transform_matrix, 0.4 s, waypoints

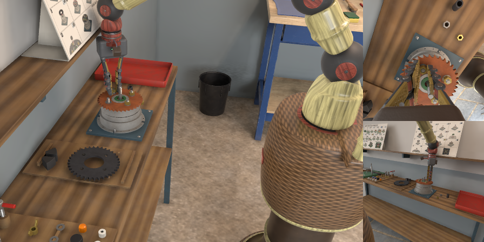R 723 -46 123, 0 0 -100, -87 -49 0, 16. Base. Camera 373 1166 800, 7 -84 -54, -99 -12 6
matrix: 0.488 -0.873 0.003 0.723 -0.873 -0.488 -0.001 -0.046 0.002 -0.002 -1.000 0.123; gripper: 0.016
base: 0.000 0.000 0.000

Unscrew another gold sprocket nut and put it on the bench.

matrix: 0.975 -0.221 -0.001 0.723 -0.221 -0.975 0.004 -0.046 -0.002 -0.003 -1.000 0.123; gripper: 0.011
